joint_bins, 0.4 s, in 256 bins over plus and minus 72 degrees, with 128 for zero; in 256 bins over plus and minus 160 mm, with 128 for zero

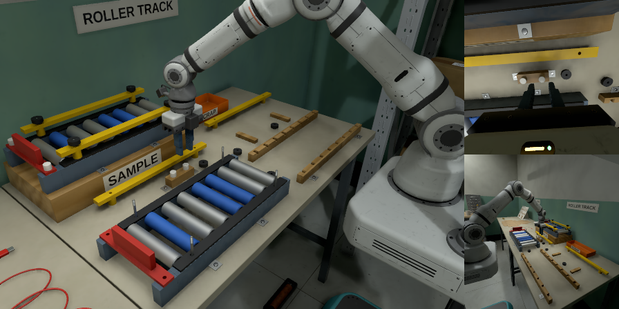R joints -25 46 83 0 51 23, 624 268 97, 0 0 -100, 5 -100 0, 28. Torso joints 539. Base. Camera -51 850 622, 55 -65 -52, -75 -66 2

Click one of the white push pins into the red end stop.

128 129 128 128 128 128 66 128 128 128 128
